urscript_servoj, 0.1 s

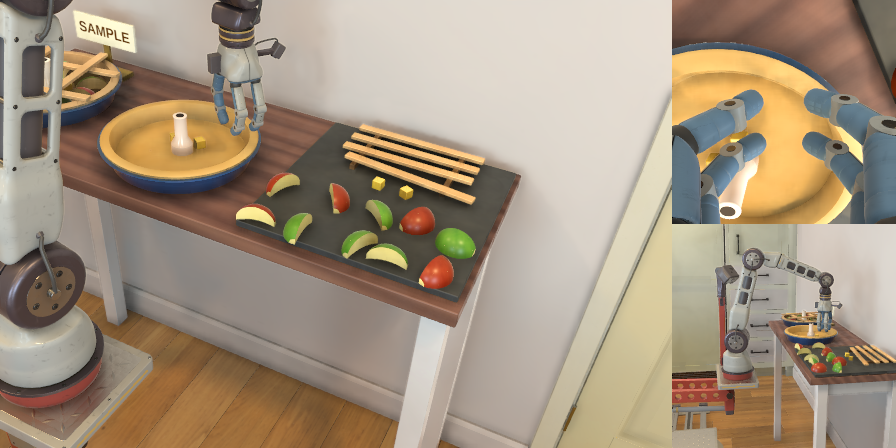R joints 11 6 105 0 68 112, 767 -83 86, 1 0 -100, -53 -85 0, 29, tips 19 -22 146, 18 23 147, -18 22 147, -18 -23 147. Torso joints 199. Base. Camera -177 -669 683, 75 30 -60, 42 -91 7
servoj([0.1837, 0.1134, 1.8297, 0.0004, 1.1880, 1.9461])
rq_move(197)
set_thumb([0.019, -0.022, 0.146])
set_index([0.018, 0.023, 0.147])
set_middle([-0.018, 0.022, 0.147])
set_ring([-0.018, -0.023, 0.147])
set_torso([0.199])
set_base([0.000, 0.000, 0.0000])

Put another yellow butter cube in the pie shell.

servoj([0.2928, 0.1496, 1.7809, -0.0041, 1.2072, 1.8124])
set_thumb([0.019, -0.021, 0.146])
set_middle([-0.018, 0.022, 0.146])
set_base([0.000, 0.000, 0.0001])
